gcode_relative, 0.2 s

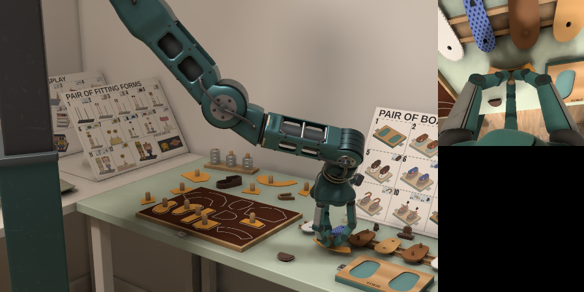R 508 -128 793, 0 0 -100, -16 -99 0, 9, tips 0 -12 151, 11 6 152, -12 7 151. Base. Camera -130 -1195 1349, 32 91 -27, 94 -33 -1

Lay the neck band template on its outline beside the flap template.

G91 G1 X-3.9 Y-2.7 Z21.5 A-0.7 B-0.9 C3.6 S0.0
